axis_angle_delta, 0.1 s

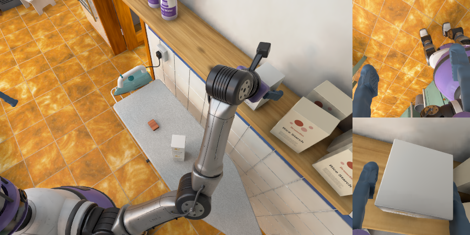R 468 -666 1554, 56 -56 -61, -71 -71 0, 88. L 409 260 1366, 0 0 -100, 0 -100 0, 100. Camera 97 -489 2010, 45 9 -89, 14 -99 -2

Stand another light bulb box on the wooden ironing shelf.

right position: -0.5 0.5 0.0
